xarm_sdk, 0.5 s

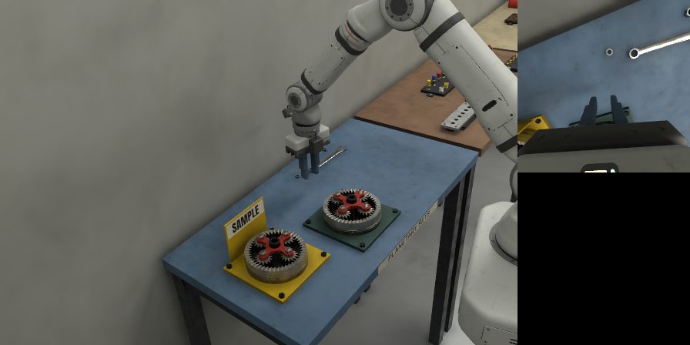R 596 -160 69, -1 0 -100, -48 -88 0, 25. Base. Camera 143 881 814, 42 -73 -54, -89 -44 -11
arm.set_servo_cartesian([595.9, -160.3, 68.7, 179.8, 0.7, -28.8])
arm.set_gripper_position(189)
base.move(0.0, 0.0, 0.0)

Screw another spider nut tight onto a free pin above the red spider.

arm.set_servo_cartesian([647.1, -206.8, 45.1, 180.3, 0.3, 17.6])
